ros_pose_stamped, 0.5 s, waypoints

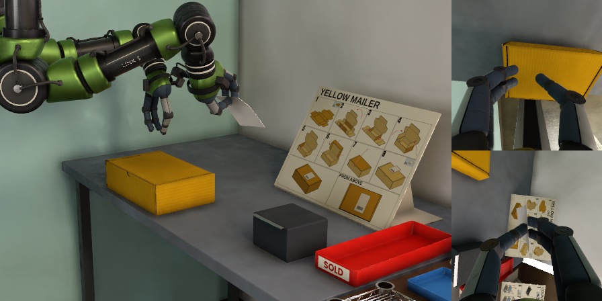R 471 -306 1106, 78 39 -49, 46 15 87, 0, tips 0 -5 144, 12 7 146, -12 6 146. L 527 69 963, 0 0 -100, -4 -100 0, 28, tips 0 23 146, 12 -22 146, -12 -22 147. Base. Camera -445 -1479 1398, 59 76 -27, 79 -61 0
right_pose: {position: {x: 0.4707, y: -0.3061, z: 1.1057}, orientation: {x: 0.479, y: 0.716, z: 0.440, w: 0.252}}
right_gripper: {position: 0.0000}
right_thumb: {thumb_x: 0.0000, thumb_y: -0.0054, thumb_z: 0.1441}
right_index: {index_x: 0.0115, index_y: 0.0066, index_z: 0.1462}
right_middle: {middle_x: -0.0115, middle_y: 0.0057, middle_z: 0.1464}
left_pose: {position: {x: 0.5270, y: 0.0688, z: 0.9630}, orientation: {x: -1.000, y: 0.018, z: 0.000, w: 0.001}}
left_gripper: {position: 0.0279}
left_thumb: {thumb_x: 0.0000, thumb_y: 0.0232, thumb_z: 0.1455}
left_index: {index_x: 0.0115, index_y: -0.0219, index_z: 0.1463}
left_middle: {middle_x: -0.0115, middle_y: -0.0218, middle_z: 0.1466}
base: {forward: 0.0000, left: 0.0000, turn_left: 0.000}

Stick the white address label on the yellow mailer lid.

right_pose: {position: {x: 0.4942, y: -0.2026, z: 1.1071}, orientation: {x: 0.391, y: 0.762, z: 0.447, w: 0.258}}
right_thumb: {thumb_x: 0.0000, thumb_y: 0.0116, thumb_z: 0.1351}
right_index: {index_x: 0.0115, index_y: -0.0104, index_z: 0.1372}
right_middle: {middle_x: -0.0115, middle_y: -0.0115, middle_z: 0.1376}
left_pose: {position: {x: 0.5268, y: 0.0687, z: 0.9630}, orientation: {x: -1.000, y: 0.018, z: 0.000, w: 0.001}}
left_gripper: {position: 0.0285}
left_thumb: {thumb_x: 0.0000, thumb_y: 0.0234, thumb_z: 0.1456}
left_index: {index_x: 0.0115, index_y: -0.0222, index_z: 0.1463}
left_middle: {middle_x: -0.0115, middle_y: -0.0222, middle_z: 0.1467}
